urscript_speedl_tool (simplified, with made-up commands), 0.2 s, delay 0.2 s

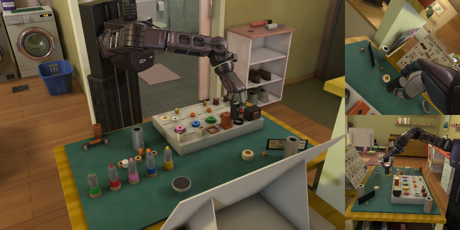R 198 454 869, 0 100 0, 53 0 -85, 26, tips 13 19 104, 20 58 106, 5 58 105, -8 34 48, -18 34 44. Base. Camera 640, -2 49 87, 100 4 0

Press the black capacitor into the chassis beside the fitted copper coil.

speedl(in_tool([0.145, -0.107, 0.066, 0.00, 0.00, 0.00]), a=5)
rq_move(223)
set_thumb([0.001, -0.010, 0.005])
set_index([-0.001, -0.005, -0.003])
set_middle([0.000, -0.005, -0.004])
set_ring([0.000, 0.000, 0.000])
set_little([-0.002, 0.008, -0.007])
set_base([0.000, 0.000, 0.00])
